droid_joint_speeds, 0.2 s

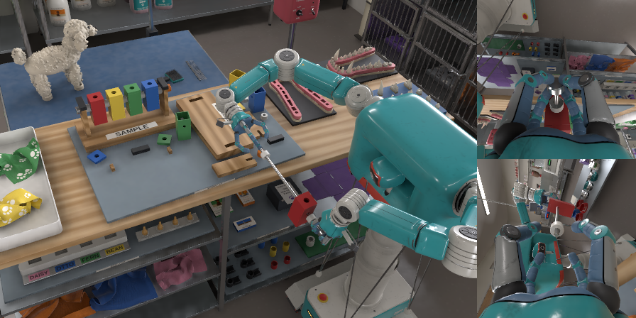R joints 61 83 -65 87 -3 76 -68, 451 -297 188, -8 98 -16, -50 -18 -85, 64, tips 0 -39 123, 38 0 123, 0 39 123, -39 0 123. L joints 109 55 -94 111 -66 55 120, 421 77 121, 3 -34 -94, 66 71 -24, 16, tips 0 14 121, 14 0 122, 0 -15 122, -15 0 122. Torso joints 391. Base. Camera 1104 729 1256, -36 -63 -69, -89 45 6

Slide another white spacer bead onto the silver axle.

[0.01, -0.03, -0.01, -0.04, -0.01, 0.01, 0.01, 0.49, 0.000, 0.000, 0.000, 0.000, 0.000, 0.000, 0.000, 0.000, 0.000, 0.000, 0.000, 0.000, -0.01, -0.01, 0.00, -0.03, 0.01, 0.01, -0.03, 1.00, 0.000, 0.000, 0.000, 0.000, 0.000, -0.005, 0.000, 0.000, 0.000, 0.000, 0.000, 0.000, 0.000, -0.002, 0.000, 0.00]
